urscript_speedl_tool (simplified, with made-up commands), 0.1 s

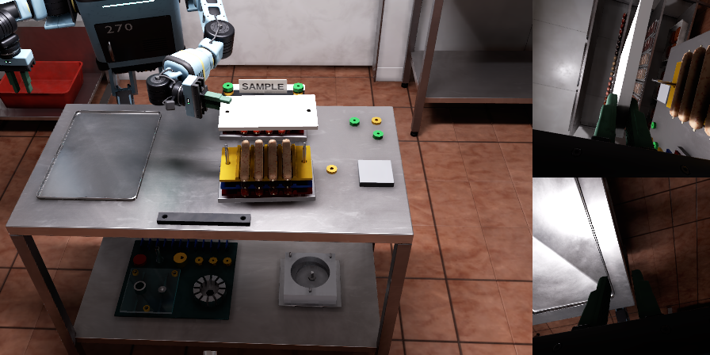R -761 1007 1480, 0 100 0, -100 0 7, 28. L -138 974 1332, 94 1 -34, -1 100 0, 12. Base. Camera 1228, -2 69 73, 100 3 0

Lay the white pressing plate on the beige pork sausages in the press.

right: speedl(in_tool([0.000, 0.000, 0.000, 0.00, 0.00, 0.00]), a=5)
right: rq_move(190)
left: speedl(in_tool([0.000, -0.004, -0.001, 0.02, 0.00, 0.08]), a=5)
left: rq_move(255)
set_base([-0.016, -0.032, 0.00])
